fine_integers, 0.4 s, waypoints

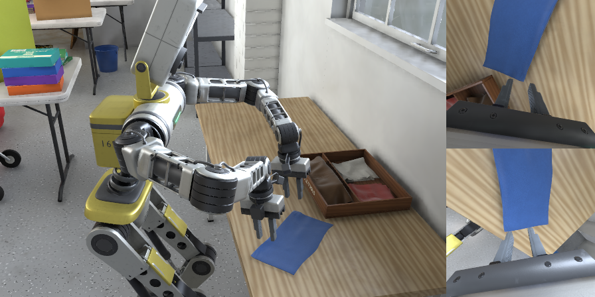R 382 -175 84, 15 -6 -99, 92 -35 17, 31. L 466 37 84, 16 -7 -98, -92 36 -18, 33. Base. Camera 364 -1153 866, -9 88 -47, 99 10 0
38199,-17506,8362,24714,16988,1379,3064,46571,3667,8378,-17113,25112,-2269,3265,0,0,0

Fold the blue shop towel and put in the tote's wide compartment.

42404,-17580,8764,23061,20829,1104,4164,45012,2187,8725,-20957,23114,-2163,4181,-1,-1,0
